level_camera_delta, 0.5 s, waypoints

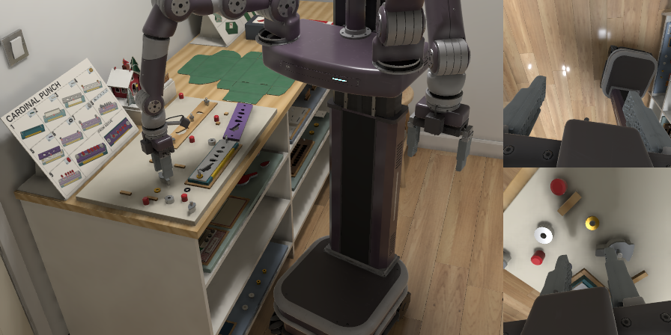R -327 959 1421, 1 100 0, -60 1 80, 42. L 334 708 1037, 0 100 0, -80 0 60, 94. Base. Camera 1048, -4 56 83, 100 7 0

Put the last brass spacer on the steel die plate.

R475525495500517500500 L500500500 B500500501
